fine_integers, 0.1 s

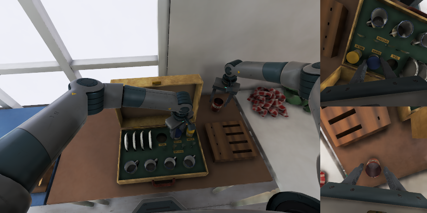R 683 -418 68, 0 0 -100, 50 87 0, 78. L 495 -132 75, 0 0 -100, -50 87 0, 49. Base. Head -5 53. Camera 131 -10 802, 60 -5 -80, -9 -100 0
68297,-41774,6850,-8102,-30316,-5,7808,49462,-13165,7544,8148,-30334,57,4892,0,0,0,-920,9195

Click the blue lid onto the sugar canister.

68314,-41766,6866,-8102,-30315,-3,3809,49456,-13154,7555,8147,-30338,45,5992,-6,0,0,-924,9192
